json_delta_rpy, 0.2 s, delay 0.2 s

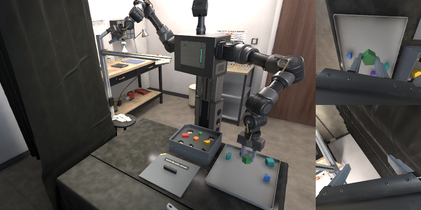R 528 -471 657, 60 -63 -50, 80 44 41, 110. L 393 583 156, 1 0 -100, 6 -100 0, 37. Base. Camera 1201 874 815, -58 -69 -43, -75 66 -4

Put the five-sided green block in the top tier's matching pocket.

{"left": {"position": {"x": 6.0, "y": -47.0, "z": -0.5}, "rotation": {"roll": 0.3, "pitch": -0.1, "yaw": -1.9}, "grip": 0.24}}
